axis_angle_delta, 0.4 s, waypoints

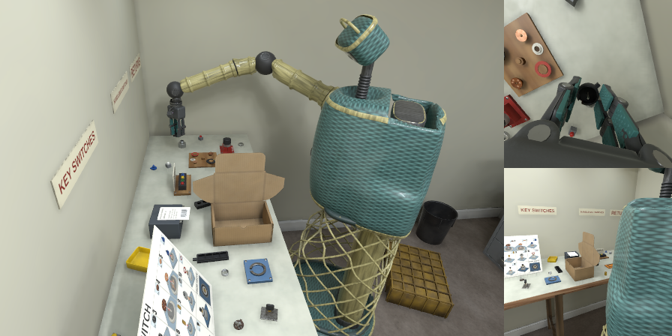R 951 -69 119, 1 1 -100, 98 -18 0, 35. Base. Camera -6 1286 850, 31 -81 -50, -92 -38 5

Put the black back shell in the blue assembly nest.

position: 0.0 0.0 7.6; rotation: -0.02 0.05 -1.00 5.2; gripper: 3.1
